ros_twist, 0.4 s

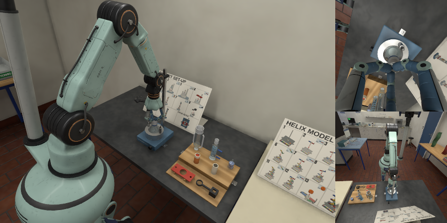R 412 47 870, 0 0 -100, 100 6 0, 4, tips 0 -7 132, 11 5 132, -10 5 132. Base. Camera -209 -571 1551, 63 52 -58, 67 -74 5

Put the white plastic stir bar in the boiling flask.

twist: {linear: {x: 0.001, y: 0.000, z: 0.023}, angular: {x: 0.00, y: 0.00, z: 0.00}}
gripper: {position: 0.009}
thumb: {thumb_x: 0.000, thumb_y: -0.012, thumb_z: 0.002}
index: {index_x: 0.018, index_y: 0.007, index_z: 0.008}
middle: {middle_x: -0.019, middle_y: 0.007, middle_z: 0.006}
cmd_vel: {linear: {x: 0.000, y: 0.000}, angular: {z: 0.000}}
